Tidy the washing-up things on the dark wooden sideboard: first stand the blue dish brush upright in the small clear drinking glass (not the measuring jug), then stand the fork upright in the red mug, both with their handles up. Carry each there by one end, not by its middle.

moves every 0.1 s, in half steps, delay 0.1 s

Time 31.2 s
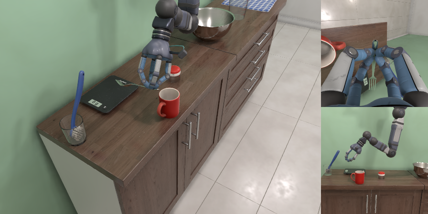C541 R488633430477576439403475506005t500489645i512502644m501510644r489498644e523622521

R523464517460548461500
R521468518461546459500
R521470518461544457500
R520472517459542455500
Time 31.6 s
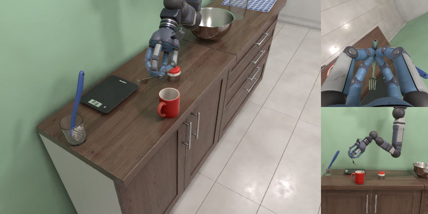C541 R493625434475563427410512542005t500489645i512502644m501510644r489498644e527622533

R517474517459540455500
R514478517461534457500e522490561
R514486514467528459500e527488554
R512494510475520468500e522490539
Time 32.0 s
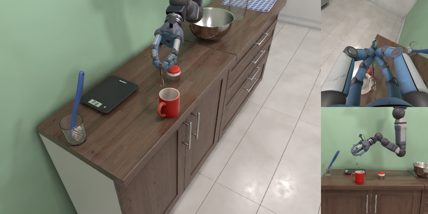C541 R496620437473550417434553553005t500489645i512502644m501510644r489498644e531620545

R508496506484512479500e511494527
R505498504491506489500
hold
hold
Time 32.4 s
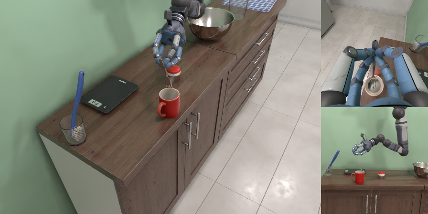C541 R498619438473545415443563552005t500489645i512502644m501510644r489498644e533619549

hold
R496512499
R493526499502502501500
R492542501
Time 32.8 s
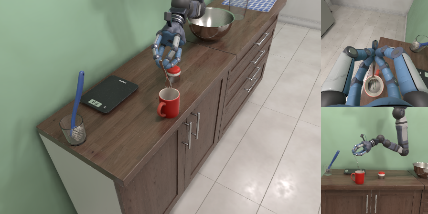C541 R497622438473545415443563552005t500489645i512502644m501510644r489498644e533619550

R493556502500502500500
R495566503
R499566502
R500562500
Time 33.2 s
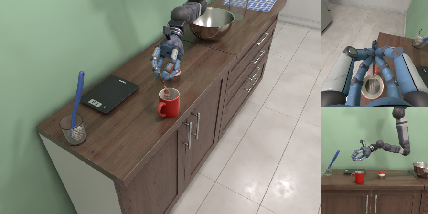C541 R496635438472545415443563553005t500489645i512502644m501510644r489498644e535618554

R500556500
R500544500
R502532501
R500518500
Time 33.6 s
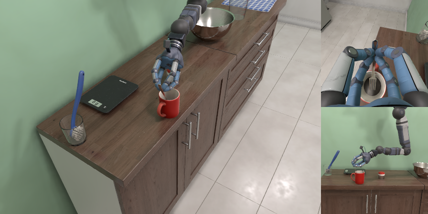C541 R496645438472545415443563553005t500489645i512502644m501510644r489498644e535617555

R499510502
R500504500
hold
R500502500
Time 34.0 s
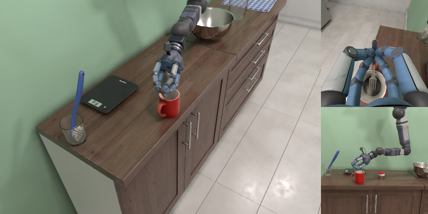C541 R496646438472545415443563553005t500489645i512501644m502510644r489498644e535617555

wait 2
Rt500501498i495499497m498496497r504503497
Rt500493501i505499501m498507501r494503501
Rt500487502i512499502m498514503r487503502
Rt500486503i514499503m499515504r486502503
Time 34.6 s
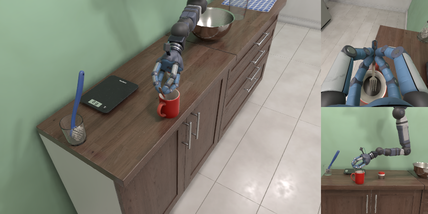C541 R496647438472545415443563553017t500482646i516501645m500516645r484500645e535617555

Rt500492501m500510502
Rt500498500i504499501
Rm500501500r499500500
R500498500t500499500i501500500m500501500r499500500
R502494507t500495500i505500500m500505500r495500500
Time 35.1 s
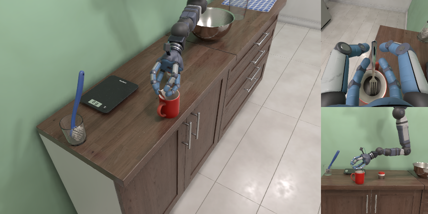C541 R496647438472545415443563553034t500475647i525500647m500525647r475500647e535617555

R504486517t500492500i508500500m500508500r492500500
R510476529t500490500i510500500m500511500r489500500
R513466540t500489500i511500500m500511500r489500500
R517458551t500489500i512500500m500512500r488500500
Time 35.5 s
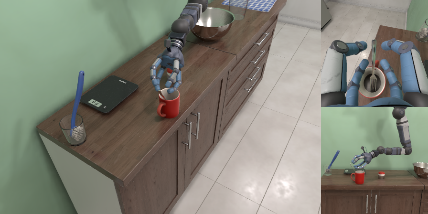C541 R497643443472545415443563553053t500465647i534500647m500534647r466500647e538615560

R520454556t500491500i510500500m500510500r490500500
R519456552
R515462544
R510472532
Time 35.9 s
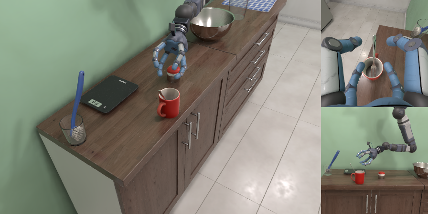C541 R501633454472545416443563553074t500455647i544500647m500545647r455500647e543609571

R506484521
R502492510500500500500
hold
hold
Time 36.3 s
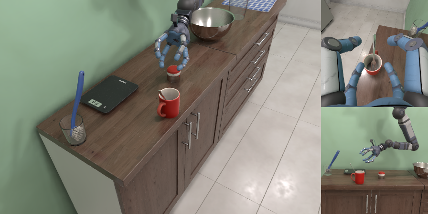C541 R502630458472546416443563553075t500455647i545500647m500545647r455500647e542607575

hold
hold
hold
hold
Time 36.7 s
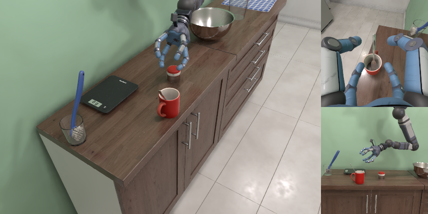C541 R502630458471545416443563553075t500455647i545500647m500545647r455500647e542607574

hold
hold
hold
hold
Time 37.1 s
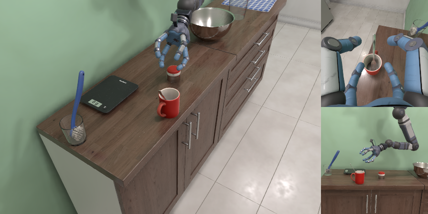C541 R502630458471545416443563553075t500455647i545500647m500545647r455500647e542607574

done
